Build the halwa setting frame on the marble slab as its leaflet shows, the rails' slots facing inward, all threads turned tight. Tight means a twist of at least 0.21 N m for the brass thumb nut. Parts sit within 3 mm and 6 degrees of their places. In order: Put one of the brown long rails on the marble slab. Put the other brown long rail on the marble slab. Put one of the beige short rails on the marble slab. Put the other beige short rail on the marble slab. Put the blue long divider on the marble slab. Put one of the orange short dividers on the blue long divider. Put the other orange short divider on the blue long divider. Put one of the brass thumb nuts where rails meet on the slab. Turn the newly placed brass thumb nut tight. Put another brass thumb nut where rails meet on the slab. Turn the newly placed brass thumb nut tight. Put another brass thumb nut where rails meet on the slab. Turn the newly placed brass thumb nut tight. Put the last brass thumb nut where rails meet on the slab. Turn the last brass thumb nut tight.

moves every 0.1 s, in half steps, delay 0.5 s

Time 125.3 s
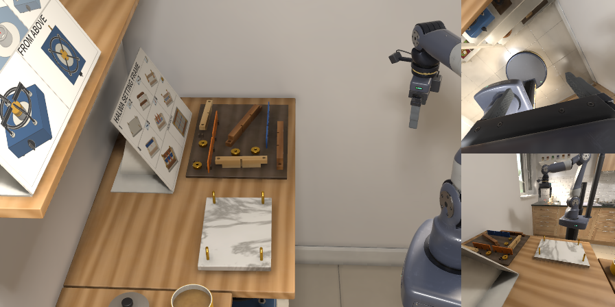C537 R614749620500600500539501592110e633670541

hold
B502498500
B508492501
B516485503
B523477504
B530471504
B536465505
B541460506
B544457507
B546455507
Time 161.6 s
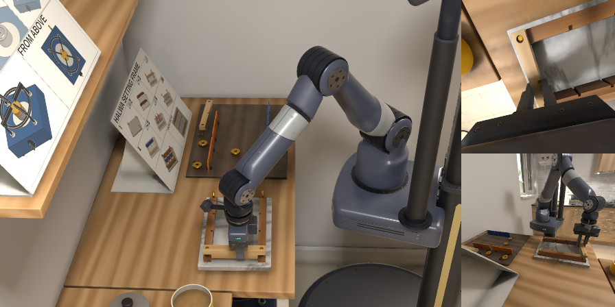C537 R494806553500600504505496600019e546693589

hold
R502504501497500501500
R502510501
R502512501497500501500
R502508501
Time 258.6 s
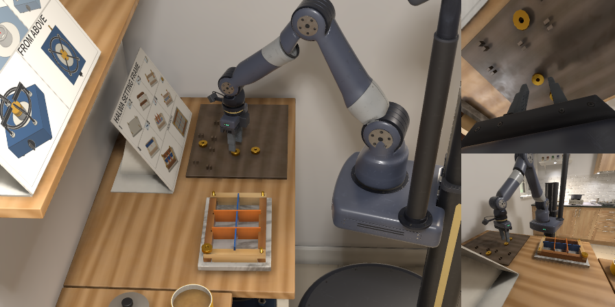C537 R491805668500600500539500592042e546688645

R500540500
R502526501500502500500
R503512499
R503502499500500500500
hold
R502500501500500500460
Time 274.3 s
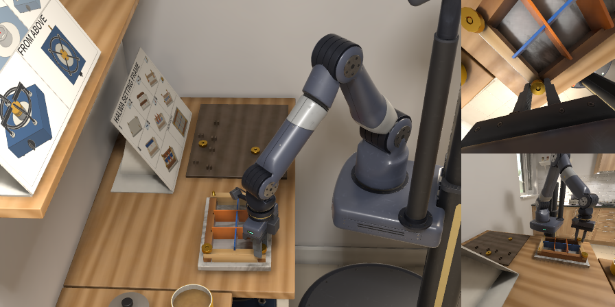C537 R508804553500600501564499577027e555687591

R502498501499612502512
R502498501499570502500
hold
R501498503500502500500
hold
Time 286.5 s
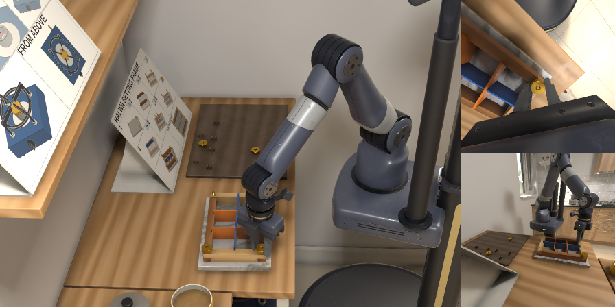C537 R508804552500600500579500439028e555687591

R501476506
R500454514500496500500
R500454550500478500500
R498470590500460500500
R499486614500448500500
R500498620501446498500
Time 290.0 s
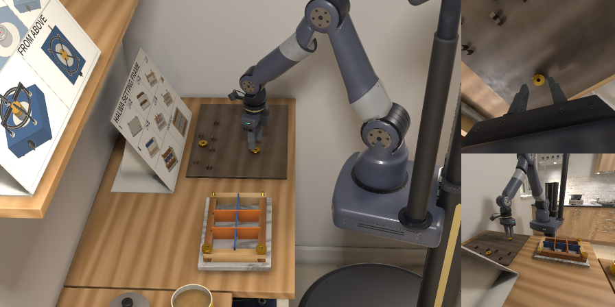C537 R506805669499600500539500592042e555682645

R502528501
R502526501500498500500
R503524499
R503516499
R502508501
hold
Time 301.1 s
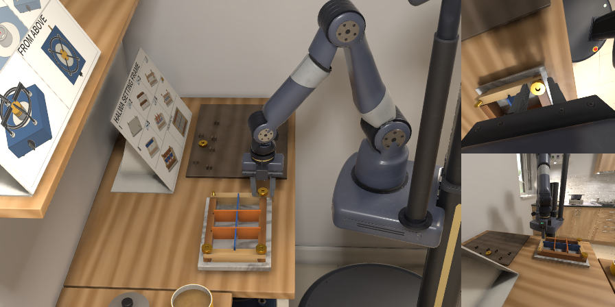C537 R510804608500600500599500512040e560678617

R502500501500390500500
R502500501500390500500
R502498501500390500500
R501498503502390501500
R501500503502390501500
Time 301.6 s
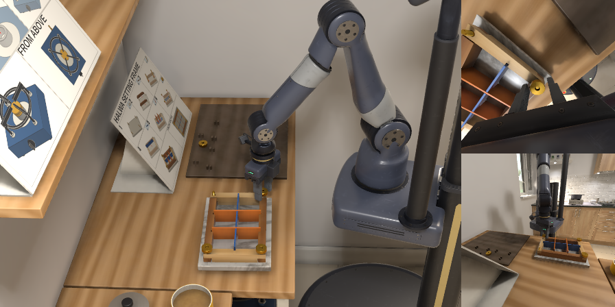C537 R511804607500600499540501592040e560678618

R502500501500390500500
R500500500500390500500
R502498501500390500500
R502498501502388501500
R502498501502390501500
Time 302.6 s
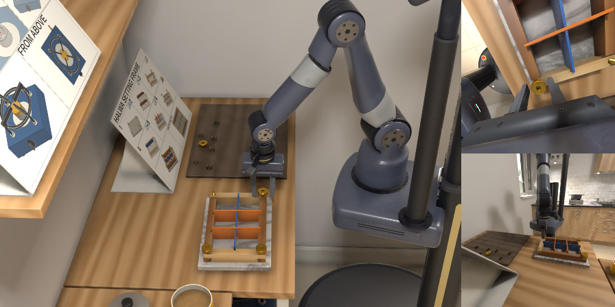C537 R511804608500600500401500489040e560678617

R500500500500398500461
R502500501500436500500
R501498503500476500500
R502498501
hold
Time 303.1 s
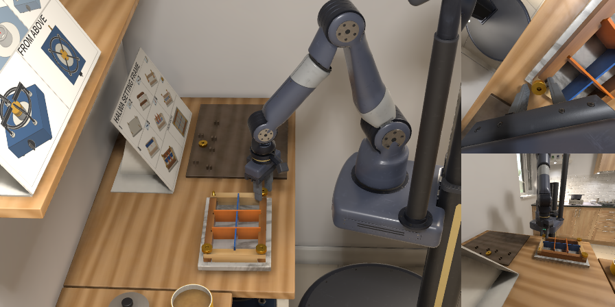C537 R511804608500600500459500409040e560678617

hold
R501498503500510500500
R501498503500552500500
R501498503500594500500
R501498503500614500500
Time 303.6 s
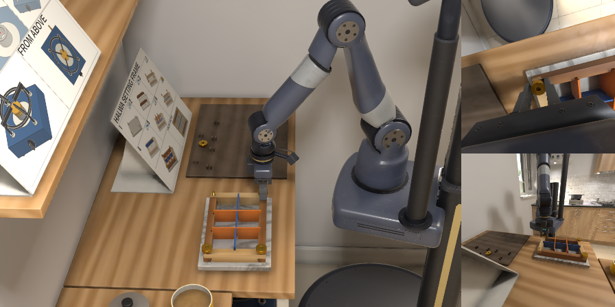C537 R511804607500600500497500400028e560678617

R501498503500620500500
R502498504500620500500
R502498504499620502500
R502498504499620502500
R502498504500620500500
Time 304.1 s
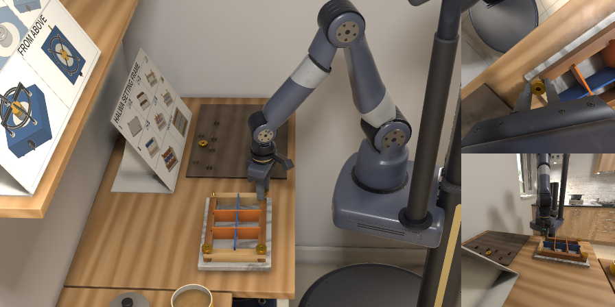C537 R511804607500600500442500419028e559678617

R502498504500620500500
R504498505500622500500
R504498505500620500500
R505498503500620500500
R505498503500618500500
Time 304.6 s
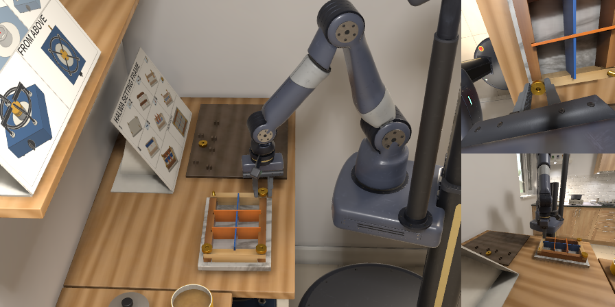C537 R510804607500600500401500516028e559678617

R505498503498620499500
R505498503497620501500
R505498503499622502500
R505498503498620499500
R504498501498620499500
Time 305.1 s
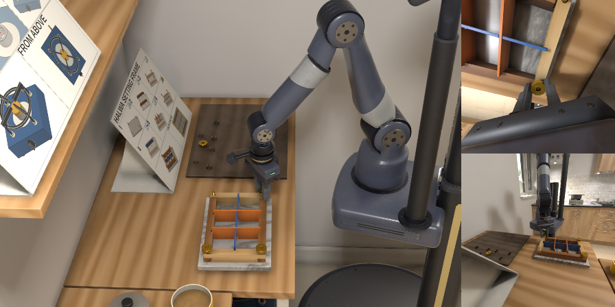C537 R510804607500600500472500596028e559678617

R504498501498620499500
R504496501499620502500
R504496501499622502500
R504496501499622502500
R503496502499620502500
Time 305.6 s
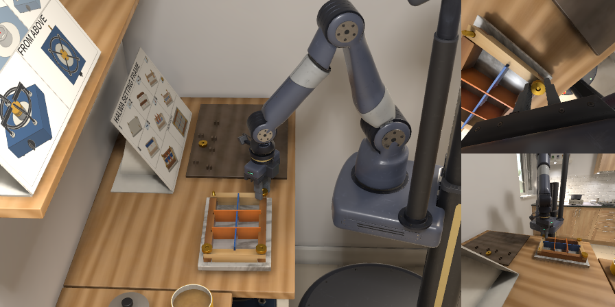C537 R510804608500600500575500567028e559678617

R502496501499620502500
R502496501499620502500
R502496501500612500511
R502496501500570500500
hold
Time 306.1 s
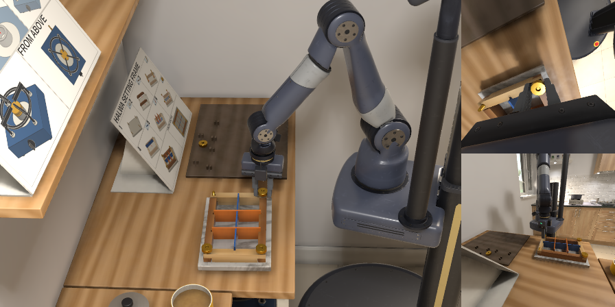C537 R510804608500600500592500461028e559678617

hold
hold
hold
R502500501500450500500
R502500501500400500500
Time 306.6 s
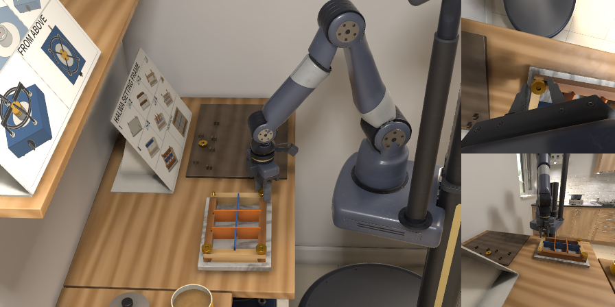C537 R510804608500600500540500408039e560678617

R502500501500382500500
R502498501500384500500
R502498501500382500500
R502498501500382500500
R501500503500382500500
R501500503500384500500
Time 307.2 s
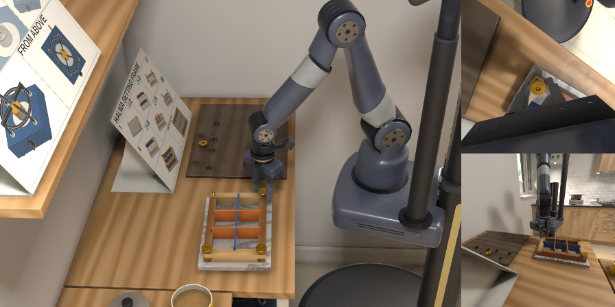C537 R511804607500600500584500446039e560678617

R500500500500382500500
R500498500500382500500
R502498501500380500500
R502498501500382500500
R502500501502382501500
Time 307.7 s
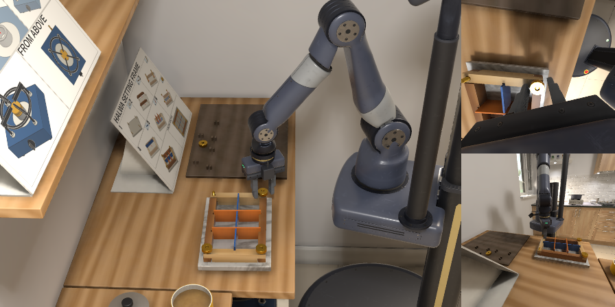C537 R511804608500600499585501553039e560678618

R502500501502382501500
R502500501501382498500
R502498501501380498500
R502498501500382500500
R502498501500382500500
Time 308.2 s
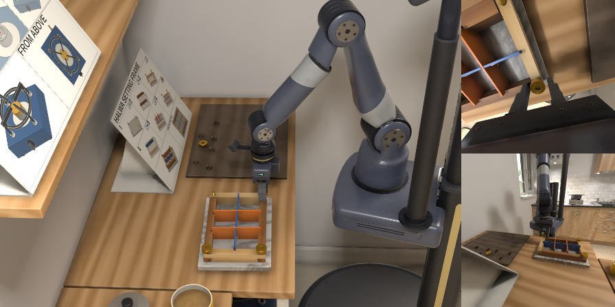C537 R510804607500600499490501599039e560678618

R501500503500382500500
R502500501500380500500
R502500501500382500500
R502498501502382501500
R502498501499382502500
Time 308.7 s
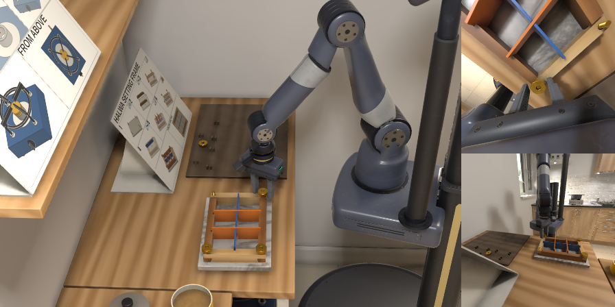C537 R511804607501600500406501534039e559678617

R502500501500382500500
R501500503500380500500
R500498500500390500461
R502498501500432500500
hold
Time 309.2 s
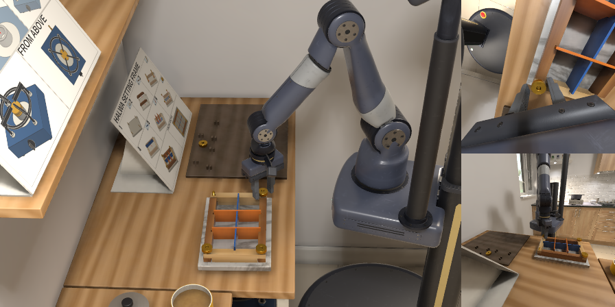C537 R511804607500600500429500430039e560678617

R501500503500496500500
R501500503500508500500
R501500503500550500500
R501500503500596500500
R501500503500616500500
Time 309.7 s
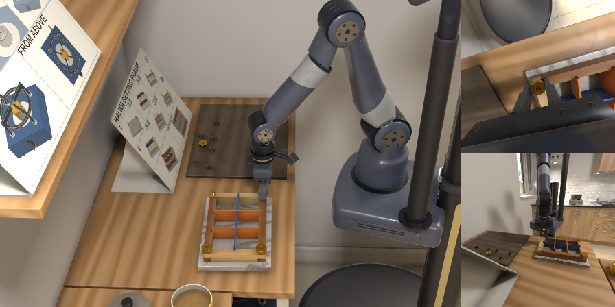C537 R511804607500600500497500400028e560678617

R502500504500620500500
R502500504499620502500
R502500504499620502500
R502500504500622500500
R502500504500622500500
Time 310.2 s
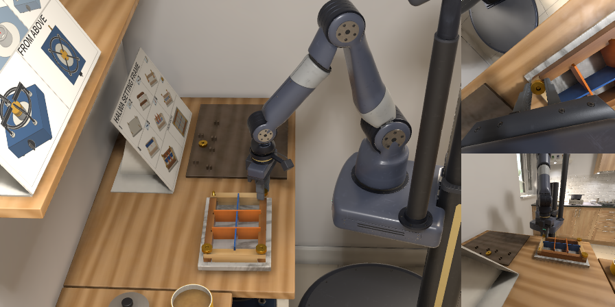C537 R510804607500600500442500418028e559678617

R502500504500622500500
R502498504500620500500
R505498503499622502500
R505498503499620502500
R505498503498622499500
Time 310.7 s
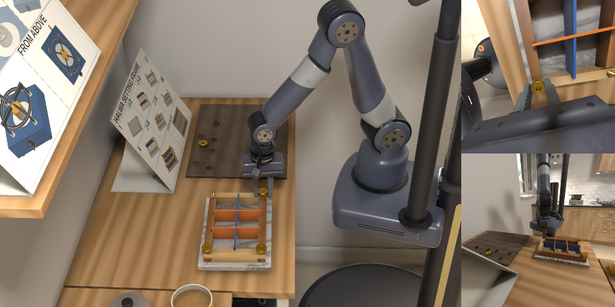C537 R510804607500600500401500516028e559678617

R505498503498620499500
R505498503498622499500
R505498503498622499500
R503498502498620499500
R503498502497620501500
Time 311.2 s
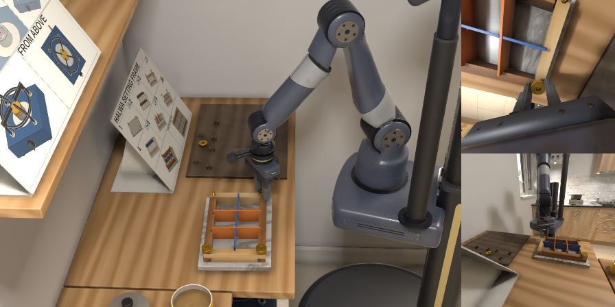C537 R510804607500600500472500596028e560678617

R504498501497622501500
R504498501497620501500
R504498501497620501500
R503498502499620502500
R503498502499620502500
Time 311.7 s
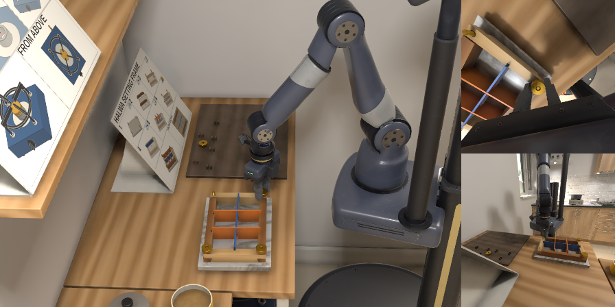C537 R510804608500600500575500567028e559678617

R502498501499620502500
R502498501500618500500
R502498501500612500511
R502498501500570500500
R502498501500524500500
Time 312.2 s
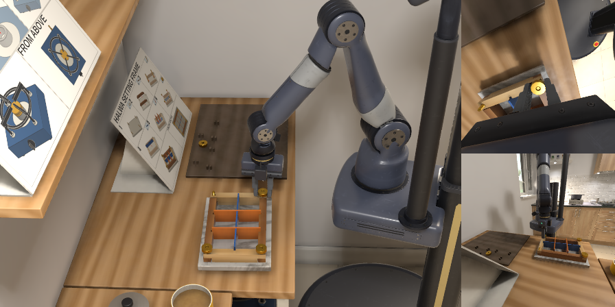C537 R510804608500600500592500461028e559678617

hold
hold
hold
R502498501500452500500
R502498501500404500500
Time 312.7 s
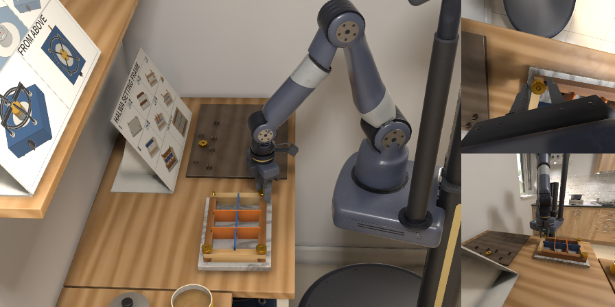C537 R511804607500600500540500408039e560678617

R502500501500388500500
R501500503500388500500
R501500503500388500500
R502498501500386500500
R502498501500388500500
R502498501500386500500
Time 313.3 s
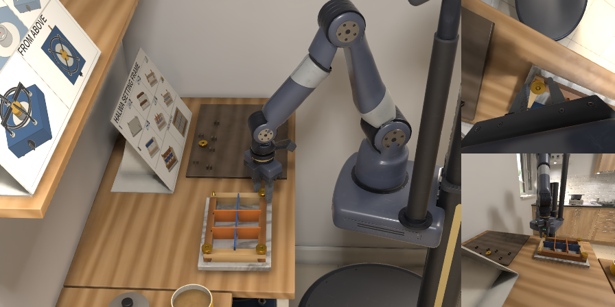C537 R511804607500600500577500436039e560678617

R502500501500386500500
R502500501500386500500
R502500501500386500500
R502498501500388500500
R502498501500388500500
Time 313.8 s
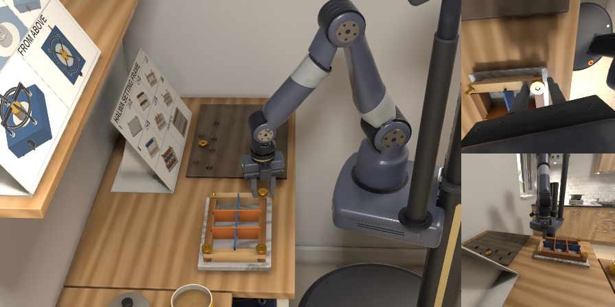C537 R511804608500600500593500536039e560678618

R500498500500388500500
R500500500500386500500
R502500501502386501500
R501500503502388501500
R502498501500396500461
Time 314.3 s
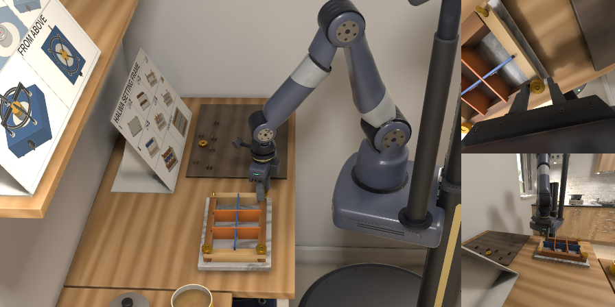C537 R511804608500600499513501599039e560678618

R502498501500434500500
hold
R503500502500496500500
R503500502500508500500
R502500501500550500500
